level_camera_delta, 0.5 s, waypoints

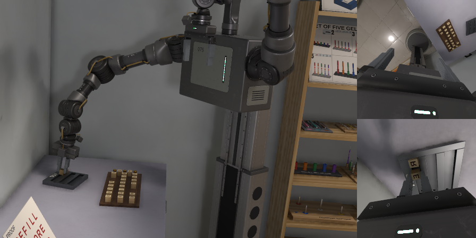R -460 768 1983, -15 99 4, 96 16 -24, 21. L 81 184 1610, 0 100 0, -64 0 77, 110. Camera 1562, 2 24 97, 100 -8 0

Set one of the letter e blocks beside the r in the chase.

R501508510496500486479 L501499499
